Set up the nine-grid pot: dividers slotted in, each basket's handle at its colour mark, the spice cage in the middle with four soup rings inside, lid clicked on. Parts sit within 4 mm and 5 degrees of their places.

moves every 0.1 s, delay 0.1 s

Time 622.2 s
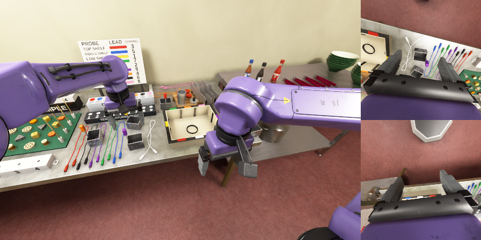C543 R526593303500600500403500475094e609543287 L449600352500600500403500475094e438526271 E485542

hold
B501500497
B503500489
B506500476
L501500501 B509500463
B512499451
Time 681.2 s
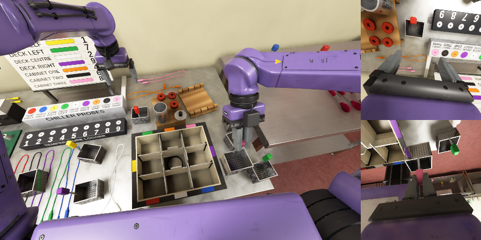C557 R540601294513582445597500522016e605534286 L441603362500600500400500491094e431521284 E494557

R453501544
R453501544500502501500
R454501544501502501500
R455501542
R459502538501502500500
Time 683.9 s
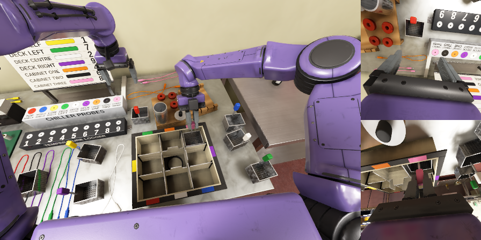C557 R512625321511582444598500519016e571547310 L441603362500600500400500491094e431521284 E494557

R500500500500500500530
hold
hold
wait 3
R500494500
R500486500
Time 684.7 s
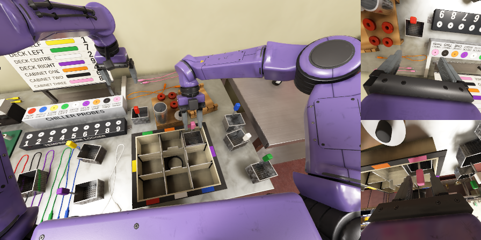C557 R512625321511582444598500519046e571547310 L441603362500600500400500491094e431521284 E494557

R500473500
R500464499
R500465499
R500473499
R500485500
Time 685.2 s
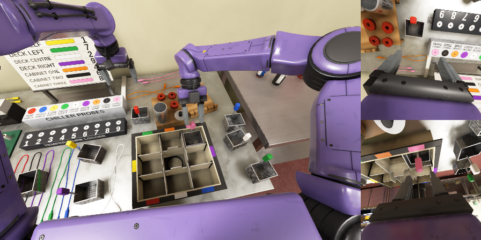C557 R512613321510583445598500518046e572540308 L441603362500600500400500491094e431521284 E494557

hold
hold
hold
B499500501
B490500511
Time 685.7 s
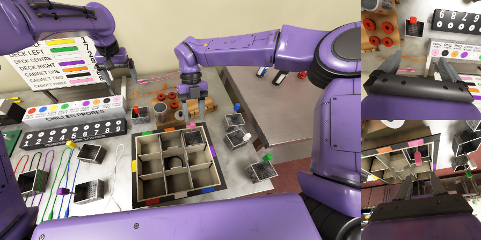C557 R512611321511582444598500519046e572540307 L441603362500600500400500491094e431521283 E494557

B475499527
L498498497 B460498545
B454498551
R497497493 L497496493 B458498545
B472499529
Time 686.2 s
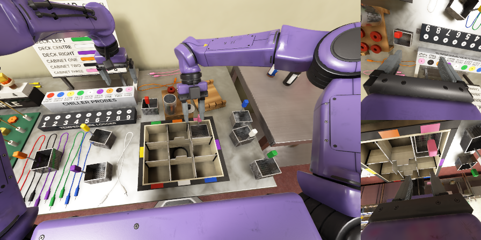C557 R512611321511582444598500519046e572540307 L441603363500600500400500491094e431521281 E494557

R503503505
Re500498499 L504504508
hold
hold
hold
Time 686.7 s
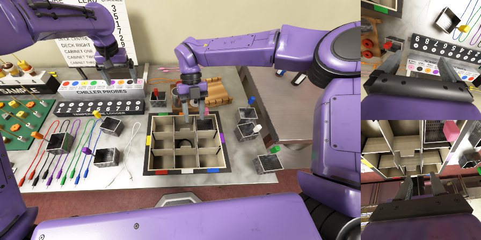C558 R512611321510582444598500519046e572539305 L441604362500600499400500491094e431521282 E494557

hold
hold
R501501502
hold
hold
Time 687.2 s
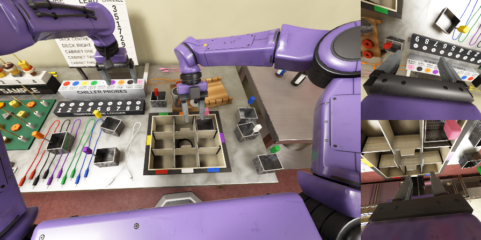C557 R512611321511582444598500519046e572539307 L441604362500600500400500491094e431521283 E494557

L500499499
hold
L498501498500501500460
L492503493501503500460
L481505485504507499467
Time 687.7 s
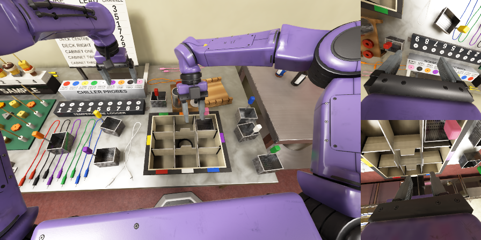C557 R512611321511582444598500519046e572539307 L441604362500600500400500491063e431520283 E494557

L468509475506512498500
L458512467508516498500
L452515462509518499500
L452516461509519499500
L453516462509519500500
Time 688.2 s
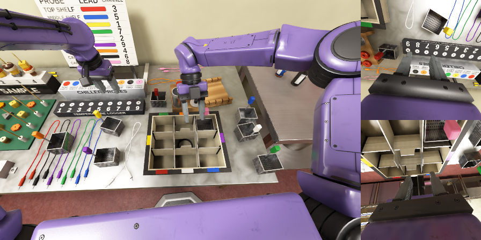C557 R512611321511582444598500518046e572539307 L425608350503599510401502511046e416513269 E494557

L461516468508516500500
L473517478506511500500
L486514487503506500500
L494509495501503501500
hold
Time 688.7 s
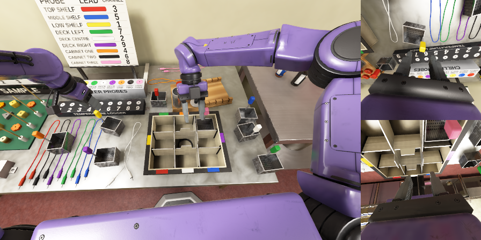C557 R512611321511582444598500518046e572539307 L412615339507598519405501530046e404513260 E494557

hold
hold
hold
hold
hold
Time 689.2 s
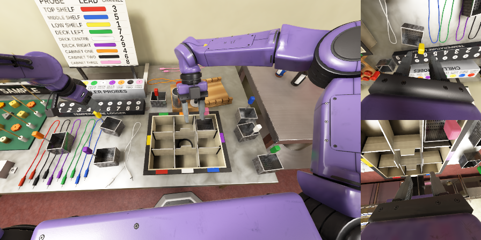C557 R512611321511582444598500519046e572539307 L412616339506598519405500531046e404513260 E494557

L501505500
L501511500
L501522500
L500528500500499500500
L500527500
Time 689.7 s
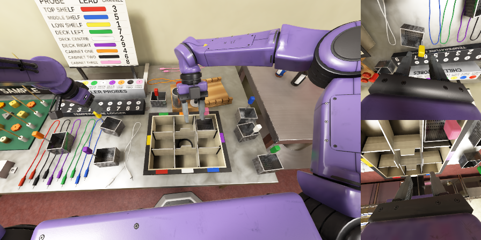C557 R512611321511582444598500519046e572539307 L412622339506598519405500531046e404515264 E494557

L500521500
L500511499
hold
hold
L500500500
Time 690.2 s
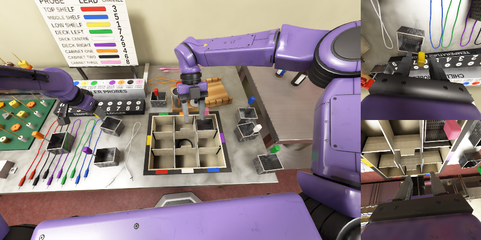C557 R512611321511582444598500519046e572539307 L412627339506598519405500530046e405517267 E494557

hold
L500500500500500500460
L500499500500500500460
L500499500500500500469
hold
hold
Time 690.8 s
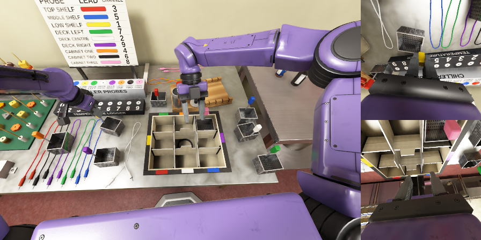C557 R512611321511582444598500519046e572539307 L412627339506598519405500530016e405517267 E494557

hold
R508500500502500501500 L500493500
R519501500505500501500 L502484499
R537501499510500502500 L508472497500498500500e503489484
R553502499514499503500 L518464492500496500500
R564501499516499504500 L531462487500494500500
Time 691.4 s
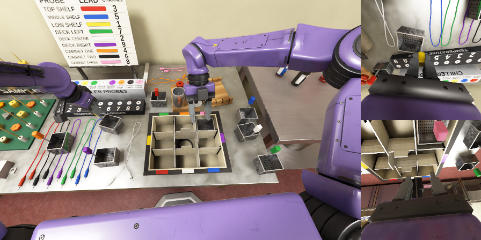C557 R522611321509588453598500519046e584537302 L414620338505598519404500528016e406513262 E494557

R568502499517499504500 L543464481500493500500
R569502499518499503500 L551469478499492500500
R569502499518499503500 L553473477499492500500
R568501500518498503500 L555477476499492499500e520486478
R568501500518498503500 L555479475500492499500e492497481
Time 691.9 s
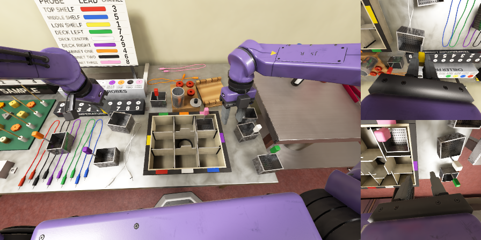C557 R551612321503597478598501520046e612539281 L434606329503598519401499517016e420503252 E494557

R565503499517498503500e555552437 L556480475500491499500e477503487
R559504499516499502500e547576442 L555480476500491499500e480505493
R544508500512499501500e531576458 L556482477500491499500e495501498
R529510501508500500500 L557485477500492499500e506498501
R515509500 L553491478500493500500e511498505
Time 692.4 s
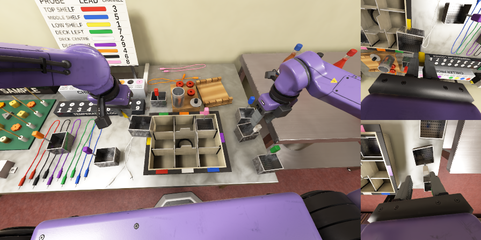C557 R574615321499600499598501522046e630566259 L458598319500598520400499504016e415504248 E494557

R506504500 L546498480499494499500e511500510
L531506486499495499500e505503515
L519510492e499505517
L508510497e496505513
Le497503507
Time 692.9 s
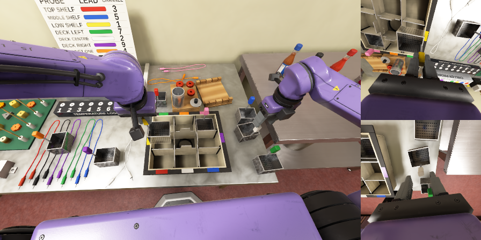C557 R576616320500600500598500522046e631569258 L472599313499598520400500497016e418504253 E494557

hold
hold
hold
hold
hold
R500505500 L500505501e500502504
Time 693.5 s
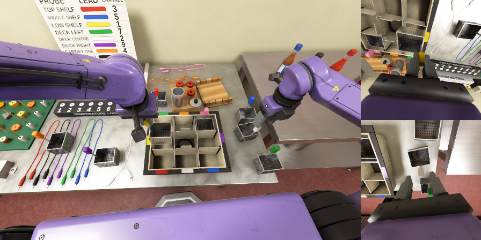C557 R576616320500600500598500522046e631569258 L472600313499598520400500497016e418505253 E494557

R500511499 L500512501e500504510
R500521499 L501521501e500506516
R500528500 L501526501501500500500e503506518
R500527500 L500532500e509505519
R500521500 L500536500e515504519
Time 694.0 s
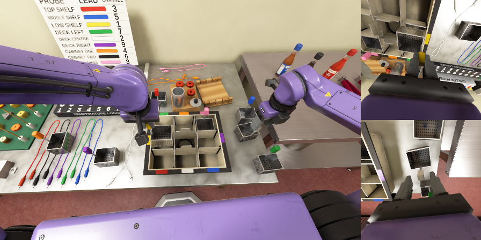C557 R576624320500600500598500522046e631571257 L472609313499598520400500497016e419507259 E494557

R500511500 L499541499e520505521
R500505500 L500542499500500500500e523507521
L500535499
L500524500
L500512500
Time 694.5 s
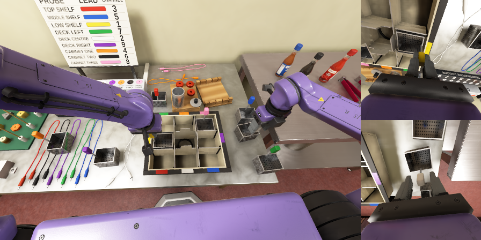C557 R576627320500600500598500522046e631571257 L472624313499598520400500497016e428509267 E494557

hold
L499501499
hold
hold
R500500500500500500460 L500500500500500500530
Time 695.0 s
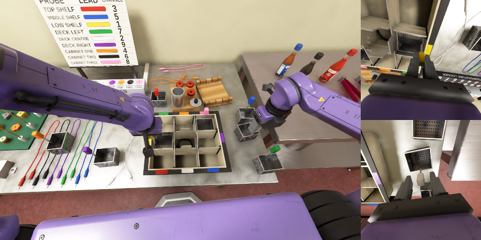C557 R576627320500600500598500522046e631571257 L472626313499598520400500497016e429509268 E494557

R500500500500500500460
R500500500500500500469
hold
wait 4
R500492500 L500491500
R498482500 L499482500499500500500
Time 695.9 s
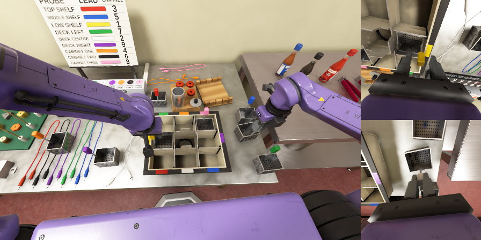C557 R576627320500600500598500522016e631571257 L472625313499598520400500497046e428509268 E494557

R494465500 L496470501498499500500
R487452500500501500500 L488465502
R475446499500502500500e493461517 L471469504497499500500e458502481
R463448498500503500500e487452523 L453478507497499499500e450507480
R450458495500503500500 L438488508496498499500e445513481
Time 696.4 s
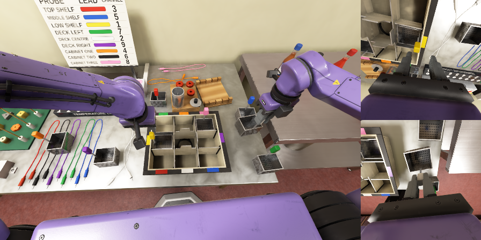C557 R569608320500600500598500520016e628559262 L464613315499599517400500496046e413509261 E494557

R442467493500504500500 L432495509497498500500e449515478
R438478489500504501500 L431499507497498500500e453518478
R437486484500504501500 L431501506497498501500e457520477
R438492479500504501500 L431501504497498500500
R438497475500505501500 L430502503497498501500
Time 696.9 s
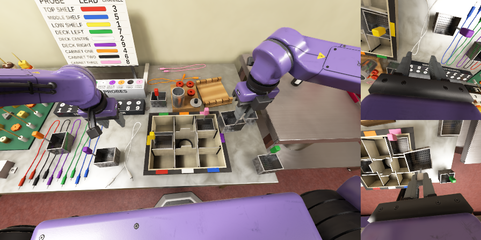C557 R543598315501600500599499514016e617540275 L435612318500599512400501493046e392517251 E494557

R440500470500505501500 L430502502497498501500e469522475
R442501466500505501500 L430503501496498501500e470525477
R447502462500504501500 L433502500e456549476
R451501461500504501500 L434502499497498500500e448575475
R455502459499504501500 L434502498497498501500e448595475
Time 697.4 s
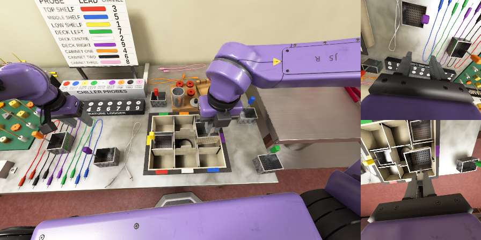C557 R519598301501600501600499508016e600530287 L406612318501600508400501491046e374534239 E494557

R457502457499504501500 L431503496497498501500e463595479
R467504464499503501500 L429503495496498501500e478582484
R479506474500502501500 L430503493496498501500e489564487
R491506487 L432502492496497501500
R497504495 L436502491497498502500
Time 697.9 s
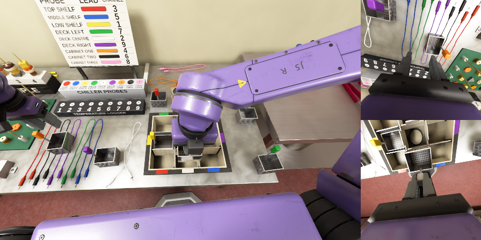C557 R506600287500600500600500504016e588525292 L377614316502600502401502489046e365568232 E494557

Re499501501 L449503492498498502500e500514495
L464506494498499502500e500504497
L480506496
L490503499
hold
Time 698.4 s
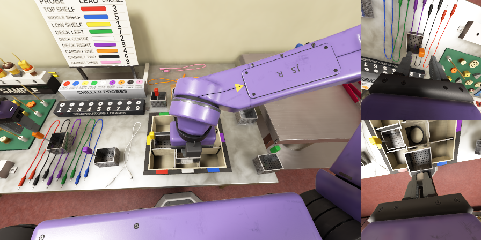C557 R505600287500600500600500503016e587525292 L362616314500600500401500487046e364572231 E494557

hold
hold
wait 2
R500505500 L500505501500499500500
R500511499 L500511501
R500520499 L500521501
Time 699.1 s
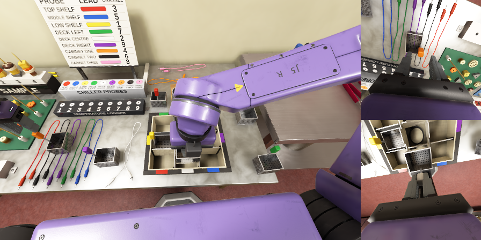C557 R505601287500600500600500504016e587526293 L362617314500600500401500486046e364572231 E494557

R500526499500501499500 L500528500
R500533500 L500528500
R500536500 L500521500
R500540500 L500511500
R501541500 L500505500
